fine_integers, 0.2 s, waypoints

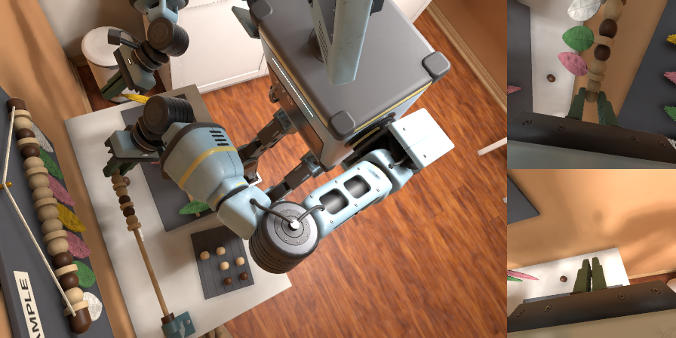R 507 -242 213, 78 -6 -62, -8 -100 -2, 5. L 571 -43 219, 64 -5 -77, 76 -8 64, 23. Base. Camera 549 265 919, -34 -22 -92, -84 51 19
50658,-24212,21305,28067,-1273,13550,494,57097,-4294,21937,18999,17183,6355,2261,0,0,0

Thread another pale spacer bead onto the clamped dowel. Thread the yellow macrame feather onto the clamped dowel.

50653,-24216,21306,28070,-1277,13547,1,57172,-3787,21938,18994,17193,6361,0,0,-4,0
